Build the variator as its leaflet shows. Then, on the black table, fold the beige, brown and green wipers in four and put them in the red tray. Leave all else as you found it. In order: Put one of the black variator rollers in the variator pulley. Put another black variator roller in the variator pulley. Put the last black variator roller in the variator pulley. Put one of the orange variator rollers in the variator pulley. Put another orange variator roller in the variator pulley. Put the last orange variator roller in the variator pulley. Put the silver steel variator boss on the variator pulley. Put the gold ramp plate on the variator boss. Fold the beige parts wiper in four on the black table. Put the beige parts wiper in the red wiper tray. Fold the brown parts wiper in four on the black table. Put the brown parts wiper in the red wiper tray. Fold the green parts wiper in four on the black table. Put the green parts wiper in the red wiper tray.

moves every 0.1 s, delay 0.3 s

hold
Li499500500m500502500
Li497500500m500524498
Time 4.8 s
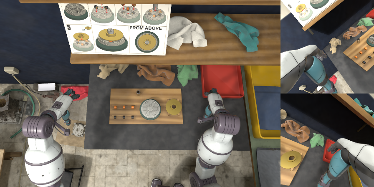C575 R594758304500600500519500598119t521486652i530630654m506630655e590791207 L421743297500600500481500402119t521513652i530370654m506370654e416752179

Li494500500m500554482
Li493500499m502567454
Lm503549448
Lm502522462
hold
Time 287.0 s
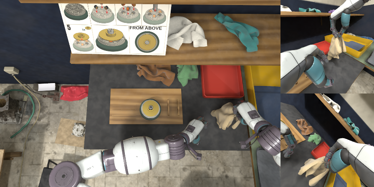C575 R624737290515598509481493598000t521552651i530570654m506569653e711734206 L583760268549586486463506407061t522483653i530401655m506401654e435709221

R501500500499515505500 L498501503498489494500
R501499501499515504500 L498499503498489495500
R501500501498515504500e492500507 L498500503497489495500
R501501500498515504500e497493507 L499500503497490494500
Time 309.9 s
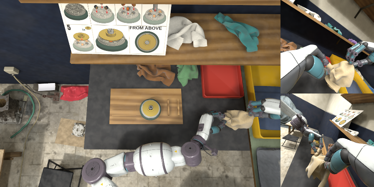C575 R638728289478597494412483545010t522546652i530575654m506578654e724725195 L606742283586547520518507402000t521448651i530432654m506433652e455750221

R507520496490513505500t500497500 L495474496504497515500e514476525
R503516496490513505500 L495476497504497515500
R501513496489512506500 L495477496504496513500
R500509496489512507500 L494476497505495512500
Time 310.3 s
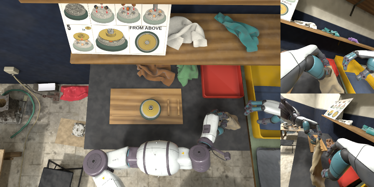C575 R643738287470594485423485562054t521521653i530595654m506595654e728729187 L604732281573563525519516403000t521447651i530432654m506433652e459739232

R499509496490511507500 L494478496506495511500
R499508495490511508500 L495478497506495510500e516481518
R499509495492511510500 L496479497506496509500
R499510495493511512500 L496479498506497508500
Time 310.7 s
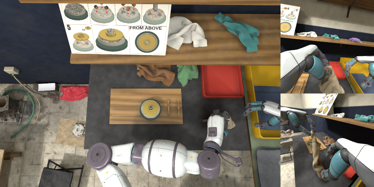C575 R643743285459588477436490576056t521520653i530596654m506596654e730732182 L601724280560573533521526406000t521447651i530432654m506433652e465732240

R498511494494510513500 L496480497505497507500
R498510494495510513500 L496479498505497506500
R498511494495510513500 L496480498506497506500e510483511
R498510494495511513500 L496480498506497507500
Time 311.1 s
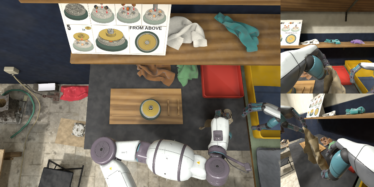C575 R642746283443578475450491586056t521520653i530596654m506596654e731735176 L598716279549576542522536409000t521447651i530431654m506433652e470725246

R497511494494511513500 L496480497506497507500
R497511494494510513500 L496480498506497507500
R496511494495510513500 L496481498506497507500
R495512494495510513500 L496481498506497507500e509481509
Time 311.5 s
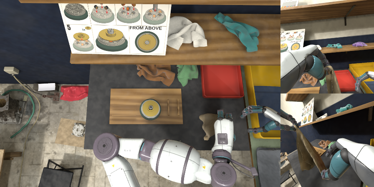C575 R640749281427565479464490593056t521520653i530596654m506596654e733740167 L596707279540576550522545414000t521447651i530432654m506433652e474719251

R495512494495511513500 L497482498505497506500e509480509
R494512494494511514500 L498481499506497506500
R494512493494510514500 L498482499506497506500
R494511494495510513500 L498482499506497507500
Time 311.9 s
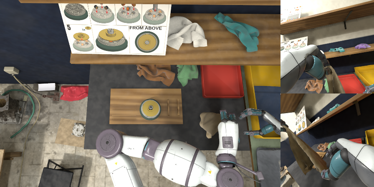C575 R638753279414549486479492597056t521520653i530596654m506596654e733745158 L594699278531575558521554419000t521447651i530432654m506433652e478712254

R495509495496509510500e499507484 L498486499504498506500
R496508496497507508500e500504488 L499490499503498504500
R497504498498504505500e499503493 L499494500502499502500e501488502
R498503499499502503500e498503496 L500496501e499487501
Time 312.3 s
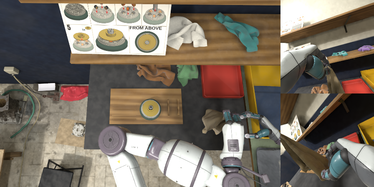C575 R635757277405532496494497600056t521520653i530596654m506596654e732751149 L593692278522573565519562424000t521447651i530432654m506433652e481705258

R499501500 L499498501501500501500e499490499
hold
hold
R500500500
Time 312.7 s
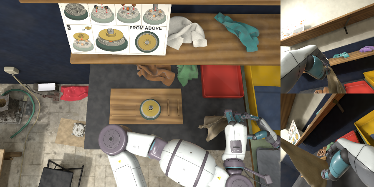C575 R634758276403526500500499600056t521520653i530596654m506596654e732752145 L592690278520572567518565426000t521447651i530432654m506433652e482700259

hold
hold
hold
hold
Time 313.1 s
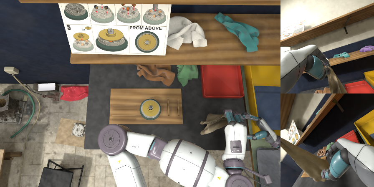C575 R634758276403526500500499600056t521520653i530596654m506596654e732752145 L592690278519571567518565426000t521447651i530432654m506433652e482699259

hold
hold
hold
hold
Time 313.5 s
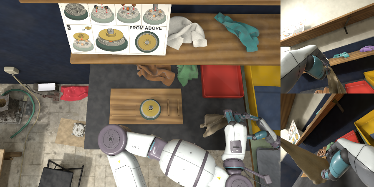C575 R634758276403526500500499600056t521520653i530596654m506596654e732752145 L592690278519571567518565426000t521447651i530432654m506433652e482699259

hold
hold
hold
hold
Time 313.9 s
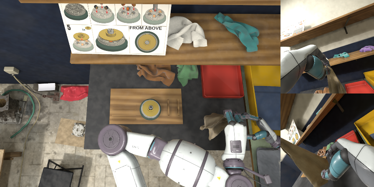C575 R634758276403526500500499600056t521520653i530596654m506596654e732752145 L592690278519571567518565426000t521447651i530432654m506433652e482699259

hold
hold
hold
hold
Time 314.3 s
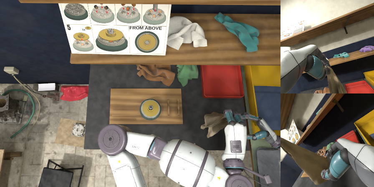C575 R634758276403526500500499600056t521520653i530596654m506596654e732752145 L592690278519571567518565426000t521447651i530432654m506433652e482699259

hold
hold
hold
hold
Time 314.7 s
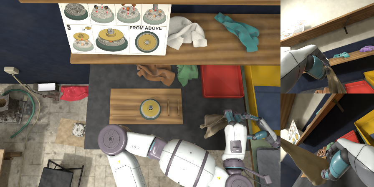C575 R634758276403526500500499600056t521520653i530596654m506596654e732752145 L592690278519571567518565426000t521447651i530432654m506433652e482699259

hold
hold
hold
hold
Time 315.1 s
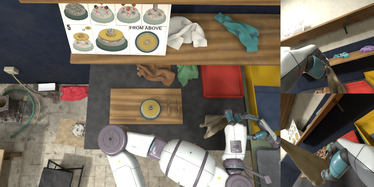C575 R634758276403526500500499600056t521520653i530596654m506596654e732752145 L592690278519571567518565426000t521447651i530432654m506433652e482699259

hold
hold
hold
hold
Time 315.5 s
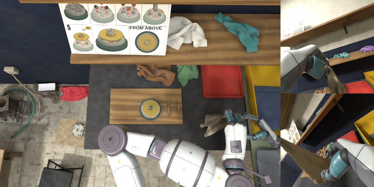C575 R634758276403526500500499600056t521520653i530596654m506596654e732752145 L592690278519571567518565426000t521447651i530432654m506433652e482699259

hold
hold
hold
hold
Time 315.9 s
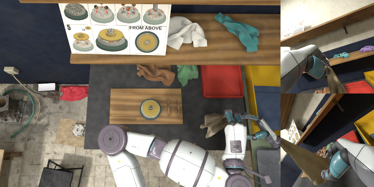C575 R634758276403526500500499600056t521520653i530596654m506596654e732752145 L592690278519571567518565426000t521447651i530432654m506433652e482699259

hold
hold
R500500498500503501500t500503500i500499500m500498500 L503500502500498500500e501474502
R500501496500506501500m500499500 L504500504500497500500e499451502
R501501494500509502500t500507500i500497500m500498500 L506499506501495501500e501434502
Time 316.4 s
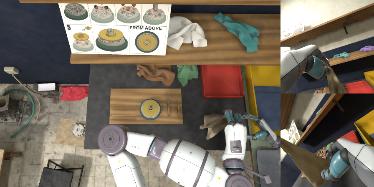C575 R634758276403526500500499600056t521520653i530596654m506596654e732752145 L592690278519571567518565426000t521447651i530432654m506433652e482699259

R501502492500510502500t500501500m500498500 L504500508500494502500e506428498
R501500493501510502500t500503500 L502498509500494501500e508432495
R500501495501508501500t500498500i500501500m499500500 L501499507500495501500e508452496
R499501497500506501500i500499500m500499500e505490498 L501500505499497501500e509469497
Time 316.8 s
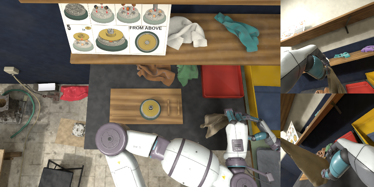C575 R634759275403524508509500600049t521525653i530594654m506594654e735749141 L594690280515571569521566428000t521447651i530432654m506433652e483676259

R500502499500506501500m500500501e502496497 L502501505499497501500e509475498
R500502498500506501500i500499500m501500500e508485500 L502500505500497500500e509475497
R500500497500505501500e510480502 L501499504501497500500e509476497
R497497496501503501500e502496498 L501498504501497501500e509477496
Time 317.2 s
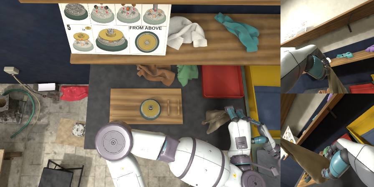C575 R635759274404523518518499598049t521524653i530594654m505593654e737744139 L594690283510570570524567429000t521447651i530432654m506433652e485663258

R494499496501503502500e487527487 L502499504500497501500e511478497
R498501497500505501500e477545477 L503501504499496501500e513479497
R502502497500507501500 L503500504500496501500e514479497
R503501497500507501500e475539478 L502499504501496501500e512479496
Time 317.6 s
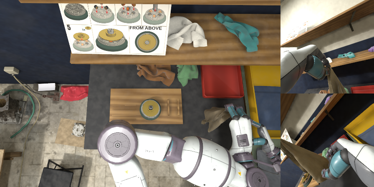C575 R634759273405521525525499597049t521523653i530593654m506593654e739740138 L594690285507570571527567431000t521447651i530432654m506433652e488653256

R500501497501508502500 L502499506501496501500e514477495
R498500496501511502500 L504499509501494501500e523469493
R498502495501514503500 L506500511501492501500e531463491
R499503495501515503500 L507500511501491502500e535463490
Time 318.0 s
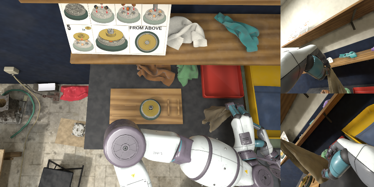C575 R634759272407520532532499595049t521523653i530593654m506593654e730757129 L595690287503570572530568433000t521447651i530432654m506433652e494645255

R500502496501513503500e444544479 L506499508501492502500e529472491
Re481514491 Le517485495
R501502500500500500500m499500500 L501502499500502500500e495506502
R501499499500500500500 Le489509503
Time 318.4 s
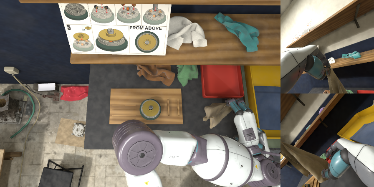C575 R634760271413516547548499588049t521523653i530593654m506593654e708780118 L596690291495568573535569437000t521447651i530431654m506433652e504632252

L500500498
R500498499 L502497498500500500500
hold
R501500500
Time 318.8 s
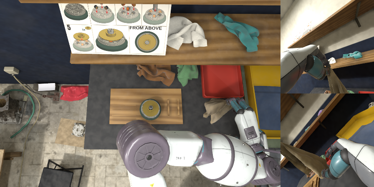C575 R634760271414517549550499587049t521523653i530593654m506593654e706781117 L596691292494568573535570438000t521447651i530431654m506433652e506631252

Re505496501
Re509493501
hold
hold
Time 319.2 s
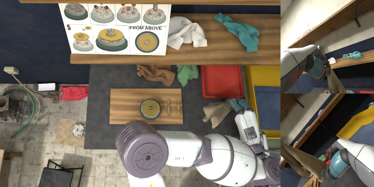C575 R634759271414517549550499587049t521523653i530593654m505593654e706781117 L596690292494568573535570438000t521447651i530431654m506433652e506631251

hold
R500500500
hold
R500500500
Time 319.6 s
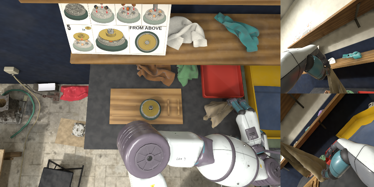C575 R635759271414516549550499587049t521523653i530593654m505593654e708780117 L597690291494568573535570438000t521447651i530431654m506433652e506631251

hold
hold
hold
hold
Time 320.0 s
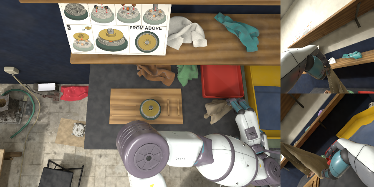C575 R635759271414516549550499587049t521523653i530593654m505593654e708779117 L597690291494568573535570438000t521447651i530431654m506433652e506631251

hold
hold
hold
hold
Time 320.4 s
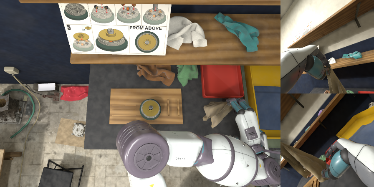C575 R634759271414516549549499587049t521523653i530593654m505593654e708780117 L597690292494568573535570438000t521447651i530431654m506433652e506631251

hold
hold
Re513490503
Re524480506
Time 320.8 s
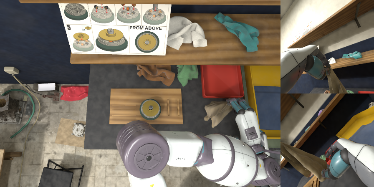C575 R635759271414516549549499587049t521523653i530593654m505593654e708780117 L597690291494568573535570438000t521447651i530431654m506433652e506631251

Re528474507
Re525475507
Re524476508
Re522478509
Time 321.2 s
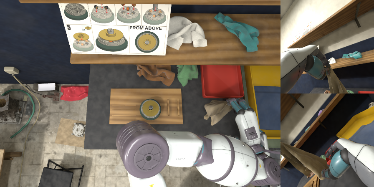C575 R634759271414516549550499587049t521523653i530593654m505593654e713776118 L597690291494568573535570438000t521447651i530431654m506433652e506631251

Re520478509
Re519478509
Re518477509
Re517478510
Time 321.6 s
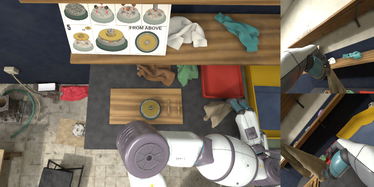C575 R635759271414516549550499587049t521523653i530593654m505593654e722767122 L597690291494568573535570438000t521447651i530431654m506433652e506631251

Re516478510
Re516478511
Re515477511
Re515476512
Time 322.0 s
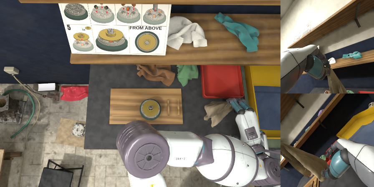C575 R635759271414516549550499587049t521523653i530593654m505593654e729758125 L597690291494568573535570438000t521447651i530431654m506433652e506630251

Re514475513
Re514475513
R500500500e513475514
Re510481510
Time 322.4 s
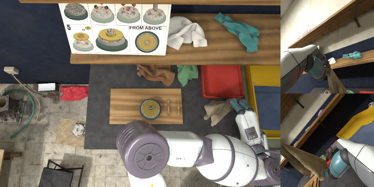C575 R635759271414516549550499587049t521523653i530593654m505593654e734750129 L597690292494568573535570438000t521447651i530431654m506433652e506630251

hold
hold
hold
hold
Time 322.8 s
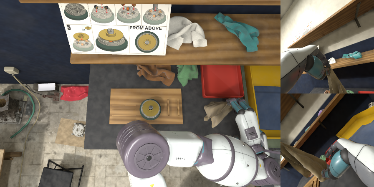C575 R635759271415516549550499587049t521523653i530593654m505593654e739741134 L597690292494568573535570438000t521447651i530431654m506433652e506631251

hold
hold
hold
hold
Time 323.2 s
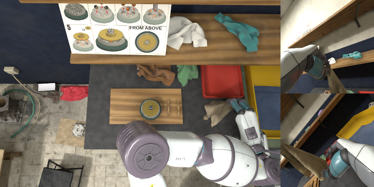C575 R635759271414516549550499587049t521523653i530593654m505593654e739740135 L597690291494568573535570438000t521447651i530431654m506433652e506631251

hold
hold
hold
hold
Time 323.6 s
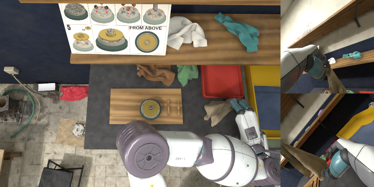C575 R635759271414516549550499587049t521523653i530593654m505593654e740740135 L597690292494568573535570438000t521447651i530431654m506433652e506631251

hold
hold
hold
hold
